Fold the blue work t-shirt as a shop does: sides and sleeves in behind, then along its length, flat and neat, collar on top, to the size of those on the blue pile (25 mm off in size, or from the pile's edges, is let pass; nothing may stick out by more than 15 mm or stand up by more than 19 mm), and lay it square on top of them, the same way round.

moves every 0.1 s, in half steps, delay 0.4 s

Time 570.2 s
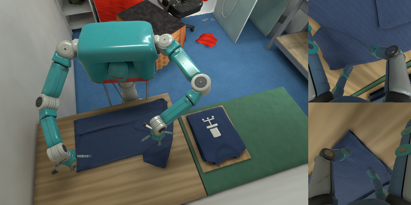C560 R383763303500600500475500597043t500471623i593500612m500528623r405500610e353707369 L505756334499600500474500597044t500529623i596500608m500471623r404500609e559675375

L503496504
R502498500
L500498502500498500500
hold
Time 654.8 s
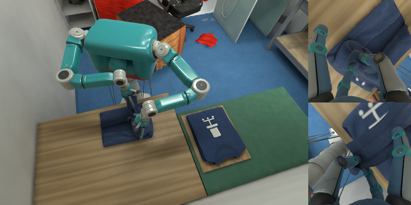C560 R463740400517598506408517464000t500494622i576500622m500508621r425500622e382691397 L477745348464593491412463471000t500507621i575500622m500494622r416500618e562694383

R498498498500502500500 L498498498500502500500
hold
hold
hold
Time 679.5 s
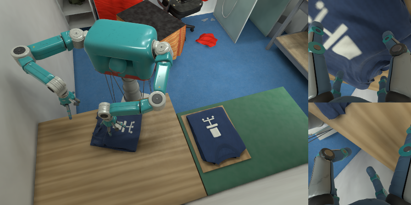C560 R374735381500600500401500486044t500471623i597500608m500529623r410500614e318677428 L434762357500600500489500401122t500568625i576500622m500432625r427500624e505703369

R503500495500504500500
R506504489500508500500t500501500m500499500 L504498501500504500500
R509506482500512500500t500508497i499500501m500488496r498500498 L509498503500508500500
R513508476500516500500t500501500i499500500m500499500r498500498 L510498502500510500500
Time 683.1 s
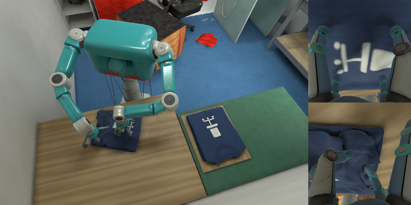C560 R411765342508599506440500580032t500477623i592500612m500523623r407500612e368699399 L452771358500600500422500438126t500573623i573500623m500427623r427500623e522705369

L500520502
L500520502
L500516502
L500508502
L500504502
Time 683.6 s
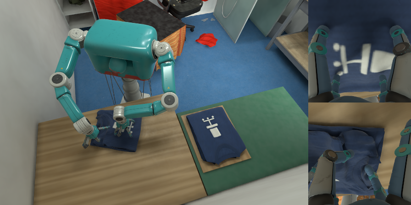C560 R411766342508599506440500580032t500477623i592500612m500523623r407500612e368699399 L452773357500600500422500438126t500573623i573500623m500427623r427500623e522706369

L500504502
hold
hold
L500500502t500500501
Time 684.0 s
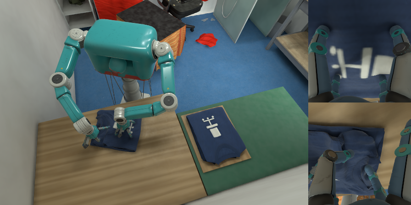C560 R411766342508599506440500580032t500477623i592500612m500523623r407500612e368699399 L452776357500600500421500438126t500573623i573500623m500427623r427500623e522708370

L500502502
Lt500499501m500501501
hold
Lt500499500
hold
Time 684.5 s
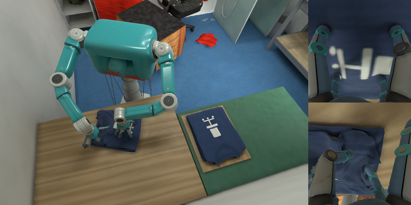C560 R411766342508599506440500580032t500477623i592500612m500523623r407500612e368699399 L452777357500600500421500438126t500573623i573500623m500427623r427500623e521708370

Lm500502500
hold
hold
L502502502
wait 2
Lm500502501r501500500
L500502502
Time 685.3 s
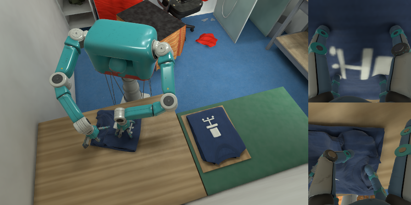C560 R411766342508599506440500580032t500477623i592500612m500523623r407500612e368699399 L452778357499600500421499438126t500573623i573500623m500427623r427500623e521709370

hold
hold
Lr501500501
Lt500498500
hold
hold
Lm500503502
hold
Lt500499501
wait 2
R502500500 Lm500503501
R502502500
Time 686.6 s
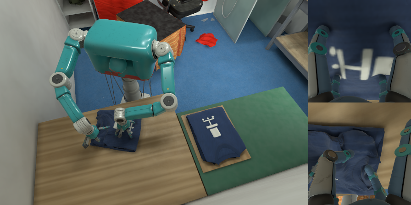C560 R411766342508599506440500580032t500477623i592500612m500523623r407500612e368699399 L452778357499600500421499438126t500573623i573500623m500427623r427500623e522709370

R502506502
R502512502
R504516501
R504518501
R502518500500502500500 Lt500498501m500503500r501500500
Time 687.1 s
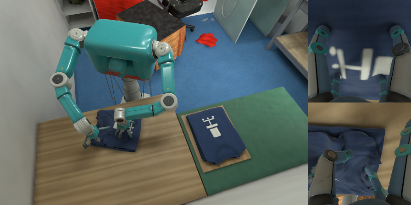C560 R411766341508599506440500580032t500477623i592500612m500523623r407500612e368699399 L452778357499600500421500438126t500573623i573500623m500427623r427500623e521709370

R502516500
R502514502
R500512502
R500510500
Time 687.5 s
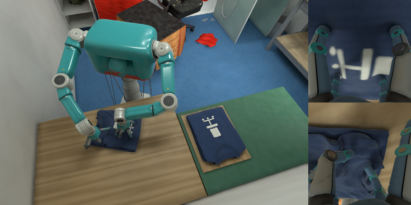C560 R412770341508599506440500580032t500477623i592500612m500523623r407500612e370701399 L452778357499600500421500438126t500573623i573500623m500427623r427500623e521709370

R500510500
R500508500 Lm500502502
R498506500
R496504501 Lm500503502
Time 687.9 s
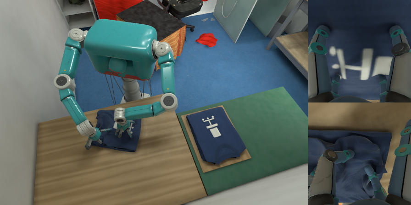C560 R412774341508599507441500581032t500477623i592500612m500523623r407500612e372703399 L452778357499600500421499438126t500573623i573500623m500427622r427500623e521709370

R494504501
R492500499
R491498497
R490498498
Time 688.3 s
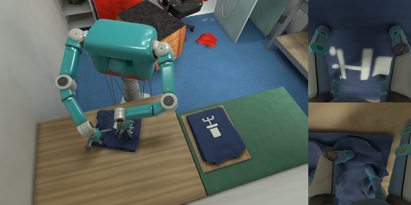C560 R411776341508599506441500581032t500477623i592500612m500523623r407500612e373705399 L452778357499600500421499438126t500573623i573500623m500427623r427500623e522709370

R490498500
R486498498t500499501 Lt500499500
R486498498
R484498498 Lr501500501
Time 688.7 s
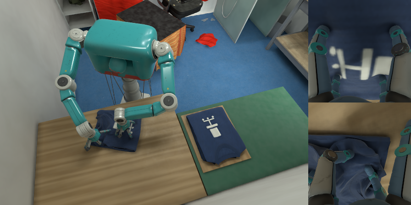C560 R410777341508599506441500581032t500477623i592500612m500523623r407500612e372705399 L452778357499600500421499438126t500573623i573500623m500427623r427500623e521709370

R484498498
R484498498 Lm500502500r501500501
R486498498
R486498498
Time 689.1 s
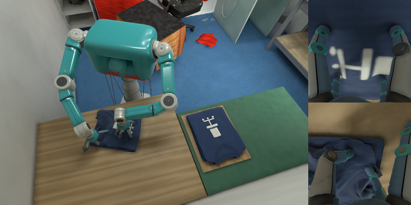C560 R407777340508599506441500581033t500476624i592500612m500523623r407500612e371705399 L452778357499600500421499438126t500573623i573500623m500427623r427500623e521709370

R486498498t500500499
R486498498
R486498498 Lt500498501
R488498500 Lm500502501
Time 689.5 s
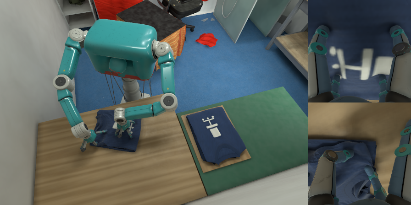C560 R403777339508599506441500581033t500476624i592500612m500523623r407500612e369705400 L452778357499600500421500438126t500573623i573500623m500427623r427500624e521709370

R490496500
R492492501 Lr501500500
R494484501 Lm500503502
R494472501t500501501
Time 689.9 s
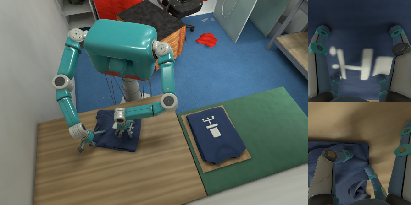C560 R400777339508599506441500581033t500477623i592500612m500523623r407500612e368705400 L452778357499600500421499438126t500573623i573500623m500427623r427500624e521709370

R494462501
R496462503500500498500
R498466502
R498476502 Lt500499501
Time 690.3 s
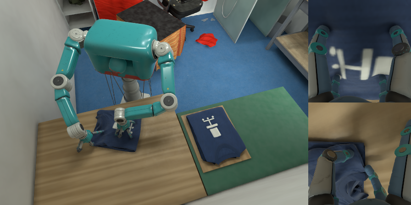C560 R398775339508599506441500581033t500476623i592500612m500523623r407500612e366704400 L452778357499600500421499438126t500573623i573500623m500427623r427500623e522709370

R500484502
hold
hold
R500498500 Lm500502500
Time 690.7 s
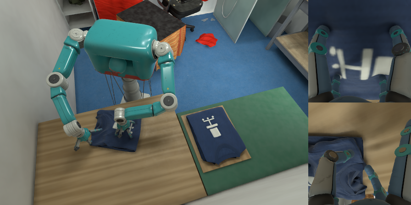C560 R397768339509599506441500581032t500477624i592500612m500523623r407500612e363700400 L452778357499600500421500438126t500573623i573500623m500427624r427500623e521709370

hold
Lt500499500
Rt500505500m500495500
R501496504t500506500
R501496506498498502500t500506500m500494500
R500494510496494503500t500506500m500494500 Lm500502501r501500500
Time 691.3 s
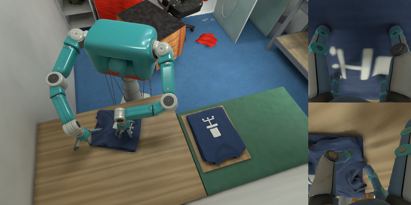C560 R397767339509599506441500581032t500477624i592500612m500523623r407500612e362699400 L452778357499600500421499438126t500573624i573500623m500427623r427500623e521709370

R500494516494490503500t500502499m500496499 Lr501500500
R502494524494488503500t500509496i503500497m500488495r498500498 Lr501500500
R502492530492486503500t500501500i504500496m500497500r497500497 Lr500500501
R503492534491484505500t500506497i503500497m500492496r497500498 Lr500500501
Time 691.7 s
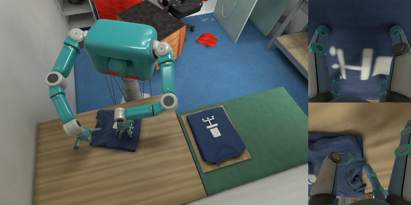C560 R398766339508600505440500580021t500483624i592500612m500518623r407500612e361699400 L452778357499600500421499438126t500573623i573500623m500427623r427500623e522709370

R504492538491480505500t500510495i501500500m500486492r499500500 Lr501500500
R504494542491478505500t500498501i504500496m500503502r497500497 Lt500498500r501500500
R505494544491480505500t500494503i503500497r497500498 Lm500502502
R507496545491480505500i504500497
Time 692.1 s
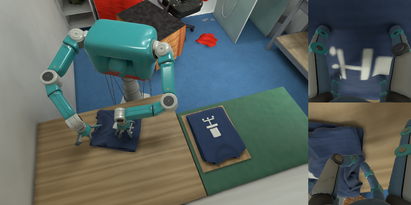C560 R398765344505600500432503574008t500489622i592500612m500511622r408500612e355697402 L452778357499600500421499438126t500573623i573500623m500427623r427500623e522709370

R509496545489478506500
R509498547489478506500
R509498547491478505500 Lm500502500
R511498549493478507500
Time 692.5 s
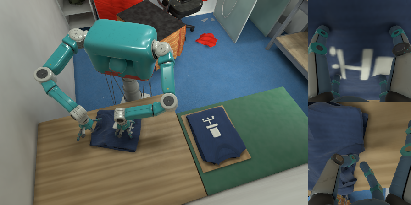C560 R399764353501600493421505562009t500489622i594500610m500511622r406500611e347695405 L452778357499600500421499438126t500572623i573500623m500427623r427500623e522709370

R512500553495478507500 Lt500499501m500502500
R515502558497476505500 Lr501500501
R517504562499476504500
R519508562499476504500e498496500 Lr502500501
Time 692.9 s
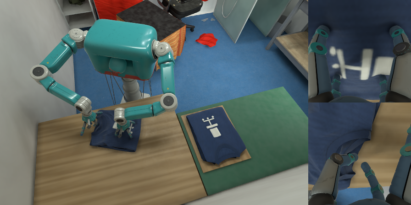C560 R401764363498599485412506547012t500487623i596500608m500513623r404500609e341693407 L452778357500600500421500438126t500572623i573500623m500428624r427500623e521709370

R519510558499476504500
R514512551499476504500
R508516541499478504500
R504520528499484504500
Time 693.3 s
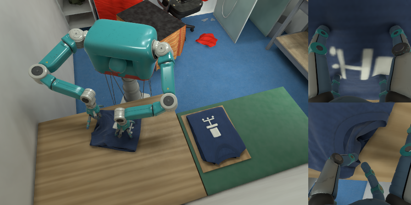C560 R404765376497598481405503530012t500487623i596500608m500513623r404500608e339693408 L452778357500600500421500438126t500573623i573500623m500427623r427500623e521709370

R503526518500492502500 Lr501500500
R500530510
R499530506500500500500
R499522504
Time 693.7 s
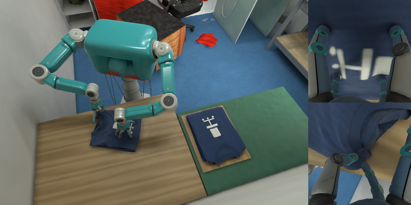C560 R407769386498598479401500513012t500487623i596500608m500513623r404500608e340693408 L452778357499600500421499438126t500573623i573500623m500427623r427500623e521709370

R500512502
hold
R500500502
hold
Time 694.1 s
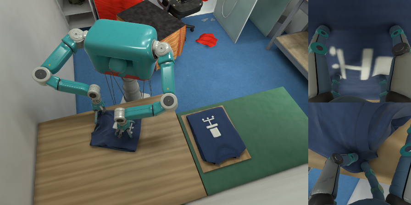C560 R407776388497598479401500511012t500487623i596500608m500513623r404500608e340698408 L452778357499600500421499438126t500573623i573500623m500427623r427500623e521709370

Rt500499501
hold
hold
hold
Lr502500501
hold
hold
Rt500498501
hold
Rt500498500
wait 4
R498498502t500499501
R499500506
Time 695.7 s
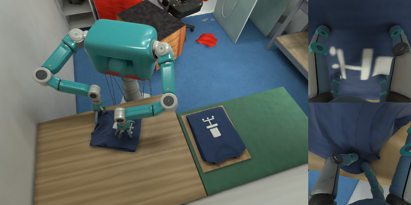C560 R407777388497598479401500512013t500486623i596500608m500513623r404500608e340699409 L452778357499600500421499438126t500573623i573500623m500427623r427500623e521709370

R497500509
R498500510
R498500512 Lm500502500
R496500513
R496500513
R496498513
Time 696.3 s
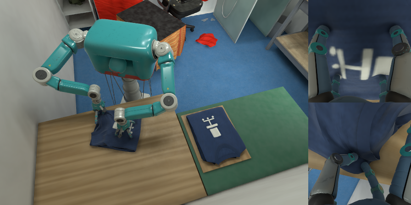C560 R406777389498598479401500511013t500486623i596500608m500513623r404500608e340699409 L452778357499600500421499438126t500573623i573500623m500427623r427500623e521709370

R496498513 Lm500502501
R496500513t500501500
R498500512t500501500
R498500510
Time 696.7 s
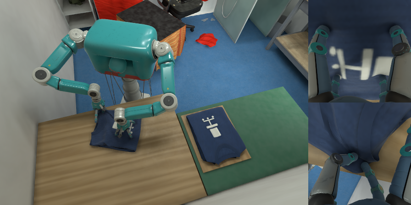C560 R406777391498598479401500511013t500486623i596500608m500513623r404500608e339700410 L452778357499600500421499438126t500573623i573500623m500427622r427500623e521709370

R497500509 Lm500502502
R497498507
R499498506
Lr503500501
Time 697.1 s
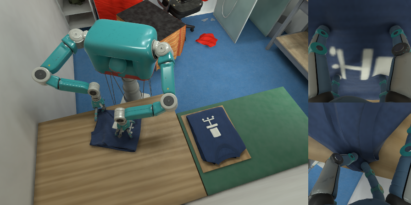C560 R405777394497598479401500512013t500486623i596500608m500513623r404500608e338700410 L452778357499600500421499438126t500573623i573500623m500427623r427500623e521709370

hold
L502504502
hold
Rt500501499 L502502502
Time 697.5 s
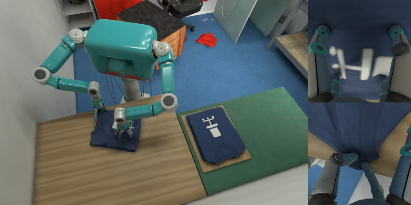C560 R404777395497598479401500512013t500486624i596500608m500513623r404500608e337700411 L452778357499600500421499438126t500573623i573500623m500427624r427500623e521709370

R500494500 Lm500502500
R500488500
R500476500 Lr502500501
R500466500
R502458500500502498500
R500454498502504498500
R495456497502506500500t500499501
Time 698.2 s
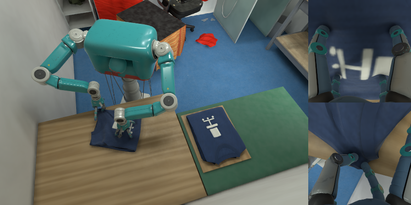C560 R404776395497598479401500511012t500487623i596500608m500513623r404500608e337699411 L452778357499600500421500438126t500573623i573500623m500427623r427500623e521709370

R493456491502508498500e492466503
R488456486502510498500
R483458482500510498500
R477460479500510498500
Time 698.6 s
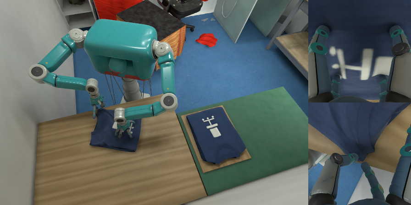C560 R404768395498598480401501513012t500487623i596500608m500513623r404500608e336694411 L452778357499600500421499438126t500573623i573500623m500427623r427500623e522709370

R474462476502510498500
R470464472502510498500
R467466469502510498500
R469472470502510498500
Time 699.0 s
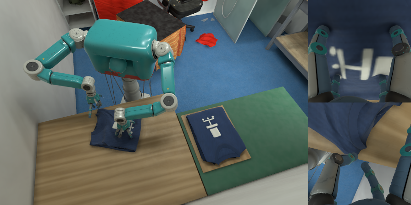C560 R402759392498598481402502520013t500486624i596500608m500513623r404500608e333687412 L452778357499600500421499438126t500573623i573500623m500427623r427500623e522709370

R474476474500508500500
R481484481500504500500
R486490490
R493494497500502500500
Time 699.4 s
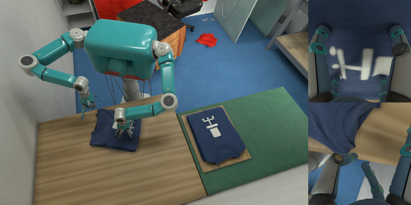C560 R395752385498598482404503527013t500486624i596500608m500513623r404500608e328682416 L452778357499600500421499438126t500573623i573500623m500427623r427500623e522709370

hold
R502498500
hold
hold
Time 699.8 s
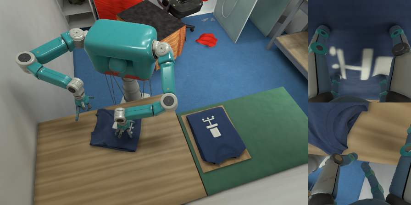C560 R390748381498598483405504531013t500486624i596500608m500513623r404500608e326680419 L452778357499600500421499438126t500573623i573500623m500427623r427500623e522709370

hold
L500502502500498498500
L500502500500496498500m500501501
L502502498500494498500
L501502496500492498500
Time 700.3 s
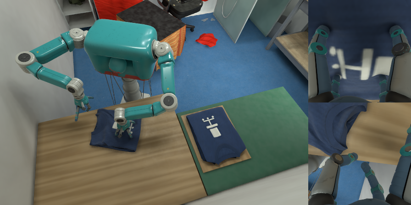C560 R390748381498598483405504531013t500486624i596500608m500513623r404500608e326680418 L452778357499600500421499438126t500573623i573500623m500427623r427500623e522709370

L501502494500488498500m500502501
L500502490500484500500
L500502488500480500500
L502502484500476498500m500503501r503500501
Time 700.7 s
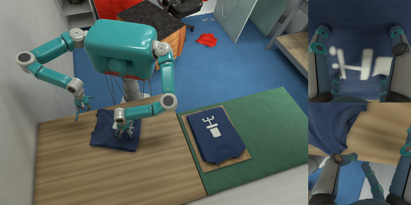C560 R390748381498598483405504531013t500486624i596500608m500513623r404500608e326680418 L452778357500600500423500436126t500573623i573500623m500427623r427500623e521709370

L501502482500474498500
L503502479498470498500
L505502479498468498500r502500501
L507502479500468500500
